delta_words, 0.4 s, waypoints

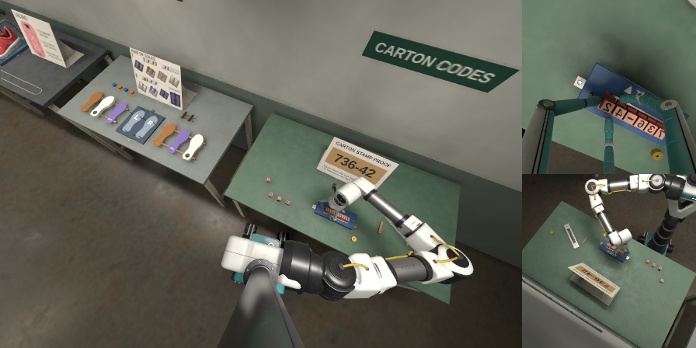R 372 1065 218, 4 100 -2, 90 -4 -44, 39, tips 0 -22 198, 24 14 199, -24 14 199. Base. Camera 1121, -1 93 38, 100 1 0

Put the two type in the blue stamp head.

R left 3 up 57 away 1 tipaway 0 open 9t500485503i500500500m500500500 B500500500
